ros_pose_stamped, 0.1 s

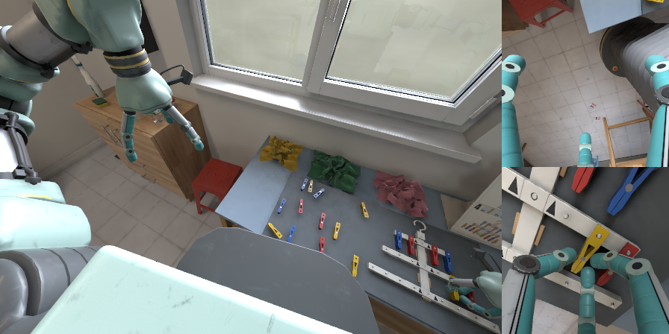R 314 -590 31, 2 8 -100, -22 -97 -8, 17, tips 0 -21 147, 10 10 144, -10 9 144. L 340 298 419, 0 0 -100, 0 -100 0, 142, tips 0 82 147, 71 -41 147, -71 -41 147. Base. Camera 99 20 679, 62 18 -76, 28 -96 0
right_pose: {position: {x: 0.3142, y: -0.5898, z: 0.0312}, orientation: {x: -0.993, y: 0.110, z: -0.004, w: 0.040}}
right_gripper: {position: 0.0166}
right_thumb: {thumb_x: 0.0000, thumb_y: -0.0211, thumb_z: 0.1469}
right_index: {index_x: 0.0104, index_y: 0.0096, index_z: 0.1436}
right_middle: {middle_x: -0.0100, middle_y: 0.0093, middle_z: 0.1436}
left_pose: {position: {x: 0.3397, y: 0.2980, z: 0.4191}, orientation: {x: 1.000, y: 0.000, z: -0.001, w: 0.000}}
left_gripper: {position: 0.1421}
left_thumb: {thumb_x: 0.0000, thumb_y: 0.0820, thumb_z: 0.1466}
left_index: {index_x: 0.0711, index_y: -0.0410, index_z: 0.1465}
left_middle: {middle_x: -0.0711, middle_y: -0.0410, middle_z: 0.1465}
base: {forward: 0.0000, left: 0.0000, turn_left: 0.000}

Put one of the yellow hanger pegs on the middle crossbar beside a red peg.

right_pose: {position: {x: 0.3225, y: -0.6009, z: 0.0506}, orientation: {x: -0.994, y: 0.110, z: 0.004, w: -0.010}}
right_gripper: {position: 0.0343}
right_thumb: {thumb_x: 0.0000, thumb_y: -0.0272, thumb_z: 0.1469}
right_index: {index_x: 0.0214, index_y: 0.0137, index_z: 0.1456}
right_middle: {middle_x: -0.0210, middle_y: 0.0133, middle_z: 0.1456}
left_pose: {position: {x: 0.3395, y: 0.2983, z: 0.4192}, orientation: {x: 1.000, y: 0.000, z: -0.001, w: 0.000}}
base: {forward: 0.0000, left: 0.0001, turn_left: 0.000}
